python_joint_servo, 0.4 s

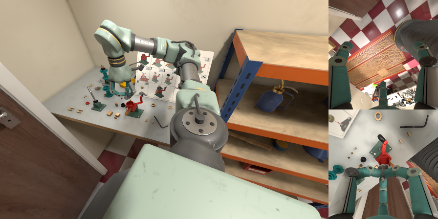R joints 87 77 -69 115 -134 136 59, 378 -421 144, 0 0 -100, -33 94 0, 6, tips 0 -11 132, 9 5 132, -10 6 132. L joints -11 119 30 123 -91 106 -81, 326 357 242, 0 0 -100, 0 -100 0, 142, tips 0 82 147, 71 -41 147, -71 -41 147. Torso joints 316. Base. Head -68 46. Camera 54 -75 503, 26 -65 -72, -93 -37 0
right.servo_j([1.524, 1.339, -1.199, 2.009, -2.331, 2.376, 1.025])
right.gripper.move(0.006)
right.move_thumb(0.000, -0.011, 0.132)
right.move_index(0.009, 0.005, 0.132)
right.move_middle(-0.010, 0.006, 0.132)
left.servo_j([-0.185, 2.082, 0.517, 2.151, -1.582, 1.848, -1.407])
left.gripper.move(0.142)
left.move_thumb(0.000, 0.082, 0.147)
left.move_index(0.071, -0.041, 0.147)
left.move_middle(-0.071, -0.041, 0.147)
torso.move(0.316)
base.move(0.000, 0.000, 0.000)
head.move(-1.192, 0.800)

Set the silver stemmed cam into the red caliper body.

right.servo_j([1.398, 1.363, -1.150, 2.042, -2.310, 2.273, 1.325])
right.gripper.move(0.000)
right.move_thumb(0.000, -0.007, 0.130)
right.move_index(0.004, 0.001, 0.128)
right.move_middle(-0.004, 0.002, 0.127)
head.move(-1.190, 0.800)
